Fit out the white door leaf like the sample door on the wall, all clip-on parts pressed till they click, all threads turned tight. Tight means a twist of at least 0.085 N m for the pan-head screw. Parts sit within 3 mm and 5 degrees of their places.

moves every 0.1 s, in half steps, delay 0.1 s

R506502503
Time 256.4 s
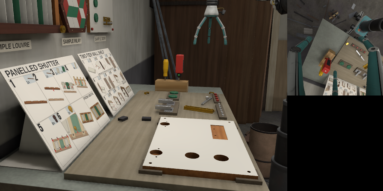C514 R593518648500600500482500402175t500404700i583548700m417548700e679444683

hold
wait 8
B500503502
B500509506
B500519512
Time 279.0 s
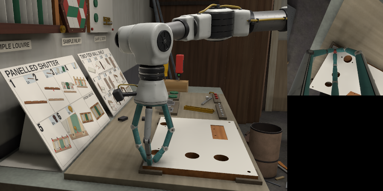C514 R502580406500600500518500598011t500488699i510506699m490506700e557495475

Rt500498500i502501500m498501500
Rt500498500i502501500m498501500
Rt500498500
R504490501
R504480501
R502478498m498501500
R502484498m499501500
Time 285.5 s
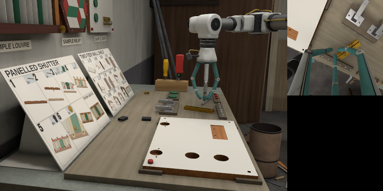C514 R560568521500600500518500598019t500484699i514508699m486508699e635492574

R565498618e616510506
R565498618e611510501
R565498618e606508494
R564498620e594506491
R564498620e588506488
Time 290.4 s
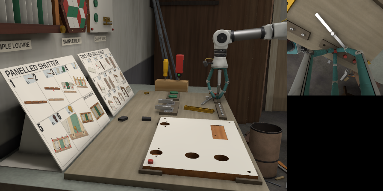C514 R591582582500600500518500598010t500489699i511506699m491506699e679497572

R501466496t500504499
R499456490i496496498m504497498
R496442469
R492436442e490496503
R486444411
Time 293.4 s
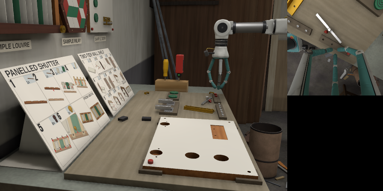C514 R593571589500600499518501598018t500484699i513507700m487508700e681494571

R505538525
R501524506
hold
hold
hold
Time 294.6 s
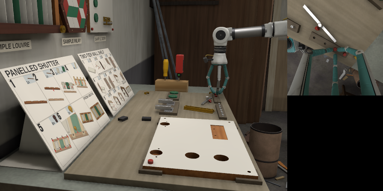C514 R593579594500600500518500598018t500484699i513507700m487508700e680495572

R498512498e490512503
R500512498e494514501
R500508498
hold
R500498498m499500500
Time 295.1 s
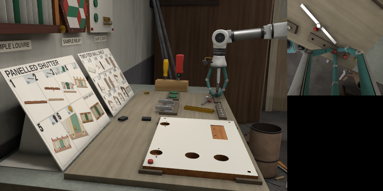C514 R593582594500600500518500598018t500484699i513507700m487508700e680497572

hold
hold
Rm499500500
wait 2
Rt500502500i499499500m501499500
Rt500505500i496498500m504498500
Ri495498500
Rt500505500i495498500m504498500
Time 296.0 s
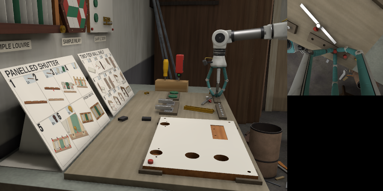C514 R593582594500600500518500598015t500487699i512507700m488507699e680497572

Rt500500499i499500500m505497500
Rt500504499i495497498m505497498
R502498498t500505498i494496497m505497497
R501492496
R501482496
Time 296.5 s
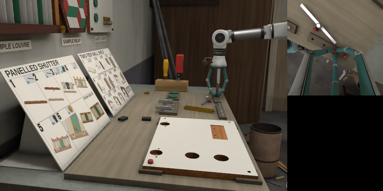C514 R593582594500600500518500598010t500488700i510506700m490506699e680497572

R501468496
R499458494t500504499
R495446475
R493436449e496490501
R487442416e496492501
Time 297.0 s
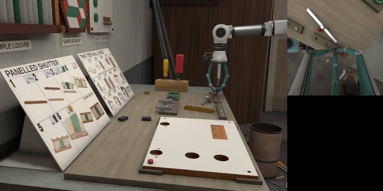C514 R593576593500600500518500598010t500489699i510506699m490506699e680495572

R483458391e492496503
R481478374e485500504
R480490368e475502507
R480496366e464502509
R480496366e458500508
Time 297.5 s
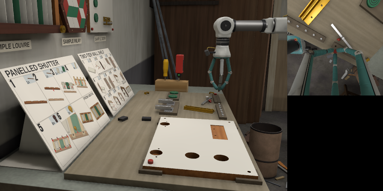C514 R589568568500600501518499598010t500489699i510506699m490506699e679494572

R480498366e448502511
R480502366e440500512
R478498366e430502513
R480498366e416498509
R482498366e410498508
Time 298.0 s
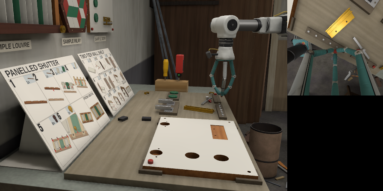C514 R584568539500600501518499598010t500489699i510506699m490506699e668493574

R480498366e397496504
R480496366e387496499
R480498366e376494491
R482498366e369494482
R482498364i495495498
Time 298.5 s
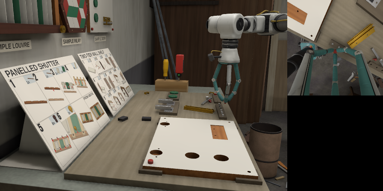C514 R580568511500600501518499598010t500489699i510506699m490506699e643492575

R482498364
R482498364
R482498366
R482498366
R482498366e370490420
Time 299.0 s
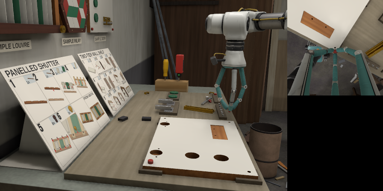C514 R575568485500600501518499598010t500488699i510505699m490506699e610491565

R482498366
R482498368
R484498367
R484498367
R484498367e415496385
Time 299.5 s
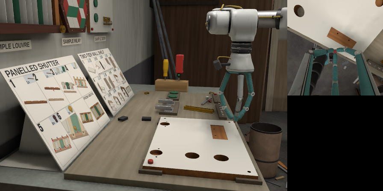C514 R570568454500600501518499598010t500488699i510505699m490506699e582489543

R482498366e425494383
R482496368
R482498368
R484498369
R482500366
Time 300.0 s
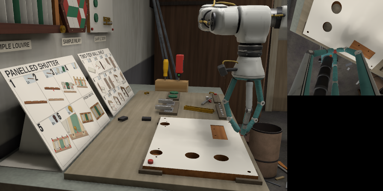C514 R566568425500600501518499598010t500488699i510505699m490506699e564489516

R484502369i495497498m504497499
R484510379
R488520395
R492528424e493512434
R496532455
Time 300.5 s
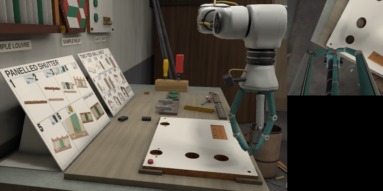C514 R562571399501600501518499598010t500488699i510506699m490506699e558491489

R499524480
hold
hold
hold
R502498498
hold
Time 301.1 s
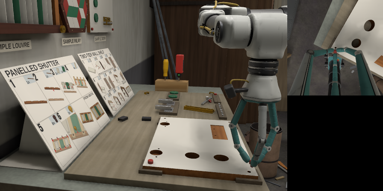C514 R561575395500600500518500598010t500488699i510506699m490506699e557492483

R500500498
R500504498
R498508500
R496510499
R496510499
R496510497
R498512498
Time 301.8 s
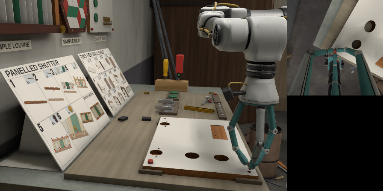C514 R560577395500600500518500598010t500488699i510506699m490506699e557493483

R500512498
R502512498
R502510498
hold
hold
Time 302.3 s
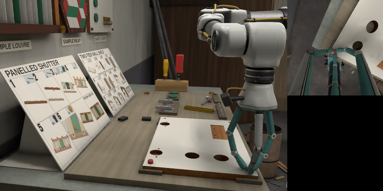C514 R560579395500600500518500598010t500488699i510506699m490506699e557495483

hold
Rt500503499i498498499m502499499
Rt500501500i499500500m501500500
Rt500499500i501500500m499500500
Rt500498500i501501500m499501500
Rt500497500i502501500m498501500
Ri502501500m498501500
Rt500498500m498501500
hold
R502494498
R502484498
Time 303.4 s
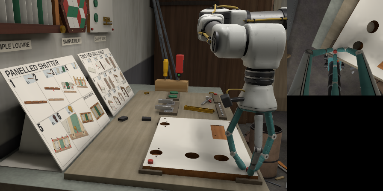C514 R560580395500600500518500598017t500485699i512508699m487507699e557495483

R502478498
hold
hold
hold
hold
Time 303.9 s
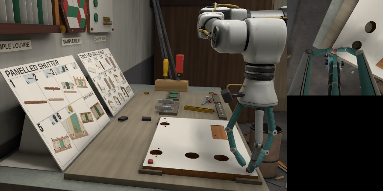C514 R560577395500600500518500598017t500485699i513508699m487507699e557494483

hold
hold
R506498501
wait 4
Rt500505500i496497500m504498500
hold
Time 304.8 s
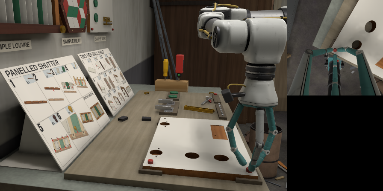C514 R560577396500600500518500598017t500485699i513508699m487507699e557494483

Rt500505500i496497500m504498500
Rt500505500i496498500m504498500
Rt500505500i496498500m504498500
Rt500505500i496498500m504498500
Rt500504500i496498500m504498500
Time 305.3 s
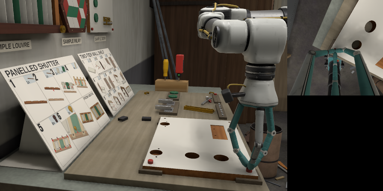C514 R560577396500600500518500598001t500494700i506504700m494504699e557494483

Rm504497500
R502500498t500505498i494496498m506496498
R502502498t500506498i493495497m507496497
R502506498
R502514498t500506498m506496497
R502522498t500518493i479487490m520488490
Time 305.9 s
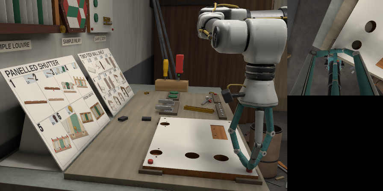C514 R560577395500600500518500598000t500495700i505503700m495503700e557494483

R502528500t500531484i463478477m537478477
R502534500
R502536500t500524489i470481484m530481483
R500536500t500518493i476485489m524485488
Rt500513495i483488493m517488492
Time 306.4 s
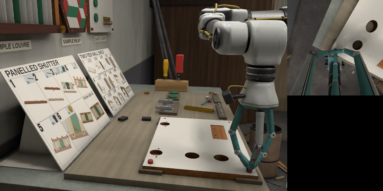C514 R560578395500600499518501598000t500498698i503504698m496504699e557495483

R500530500t500507498i490492497m510492496
R500518502t500506499i491493498m509493497
R502502502i490492498m511492496
R502486502t500508498i489491497m513491495
R502476500t500510497i487490495m514490494
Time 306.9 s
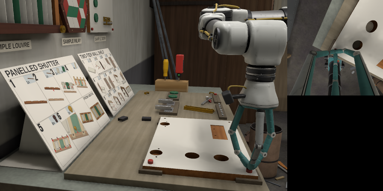C514 R560578395500600500518500598000t500498699i504504699m495505700e557495483

Rt500512495i485490493m515490493
R504484499t500513495i484489492m516490492
Rt500514494i482489491m518489491
Rt500515494i481488491m519488491
Rt500516493i480487490m520488490
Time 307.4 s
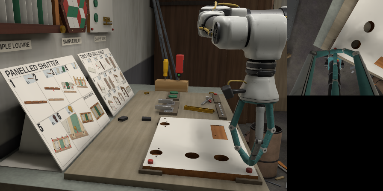C514 R560575395500600500518500598000t500497699i504503700m495504700e557493483

R505488507t500514494i482488491m518489491
R505470519t500505497i492494495m509494495
R510458544t500492500i505502499m496502499
R515458579t500487500i510505500m491505500
R521468610
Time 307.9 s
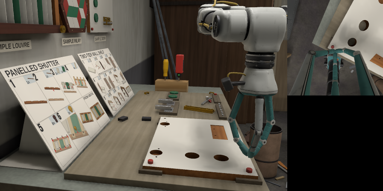C514 R561571400500600500518500598002t500492699i506504698m494504699e557491487

R525482629
R526492635t500499500e536492632
R526498633t500501500
R526498633
R526498633
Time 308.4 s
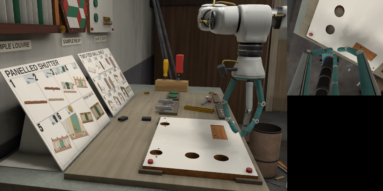C514 R566568428499600499518501598019t500484699i514508699m486508700e563489513

R526498633
R526498633
R526498633e602498627
R526498633
R526498633
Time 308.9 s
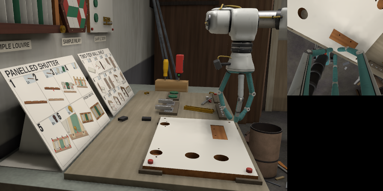C514 R571568457500600499518501598019t500484699i514508699m486508700e581489542

R524498633
R524498633
R526498633
R526498633
R526498633
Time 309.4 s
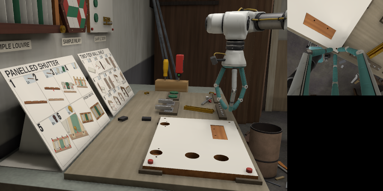C514 R576568486500600499518501598019t500484699i514508699m486508700e610491565

R526498633
R526496633
R526496633e648510522
R526498633
R524498633
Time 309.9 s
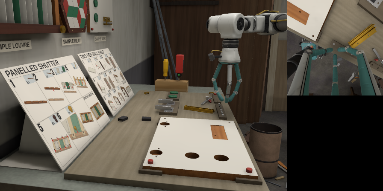C514 R581568515500600500518500598019t500484699i514508699m486508700e643492575

R524498633e616508496
R524496633e606504492
R524498633e590508488
R526498633e581504487
R526498633e566504487
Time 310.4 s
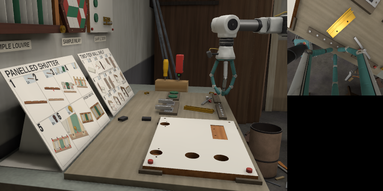C514 R586568544500600499518501598019t500484699i514508699m486508700e668494574

R524496633e550498489
R524496633e538496491
R524498633e531496492
R524500633e519500495
R524502633e508502497
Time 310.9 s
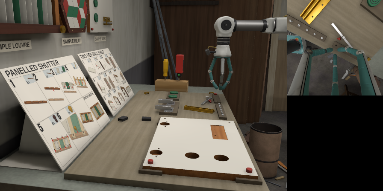C514 R590568571500600499518501598019t500484699i514508699m486508700e680494572

R522502632e500502500
R523512624e490506503
R520530606
R515542579
R508544545
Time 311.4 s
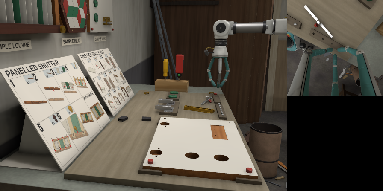C514 R596571600500600499518501598019t500484699i514508699m486508700e681494571

R503536521
R501522504
hold
hold
hold
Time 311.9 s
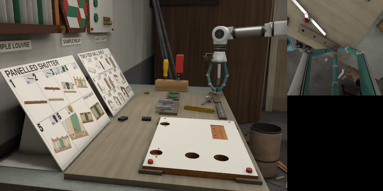C514 R596578605500600500518500598019t500484699i514508699m486508700e680495572

hold
hold
R498496498
R497496495
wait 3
R500498498
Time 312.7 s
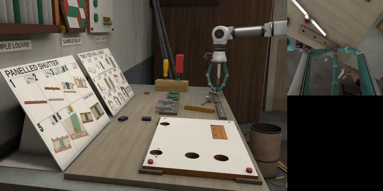C514 R596577605500600500518500598019t500484699i514508699m486508700e680495572

R498502498
R496506497
R497510495
R497510495
R495510495
R496510497e487512504
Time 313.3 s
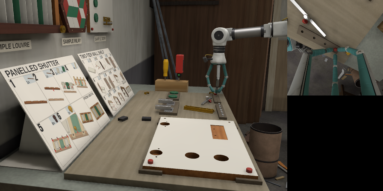C514 R595580604500600500518500598019t500484699i514508699m486508700e679496572

R496512497e490514503
R500512498
R500510498
hold
R500496498
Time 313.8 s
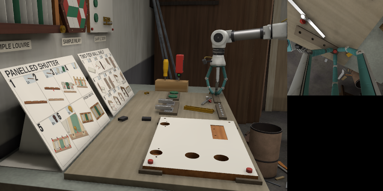C514 R595582605500600500518500598019t500484699i514508699m486508700e678497572

Rm500499500
hold
R501498496
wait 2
Ri500499500m501500500
Rt500504500i496498500m504498500
Ri496498500
Rt500504500i496498500m504498500
Rt500504500i496497500m504498500
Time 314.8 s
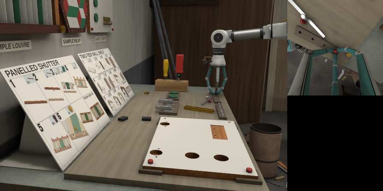C514 R595582604500600500518500598013t500487699i511507699m489506699e678497572

Rt500501500i499499500m501499500
Rt500503499i495497498m506497498
R500492498
R500484498
R499470496m505497498
R497458494
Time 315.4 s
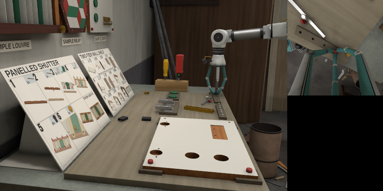C514 R595581605500600500518500598010t500488699i510506700m490505700e679497572

R487446480
R475436458e481490505
R455442431e469494508
R438458409e456496510
R428476395e444496513
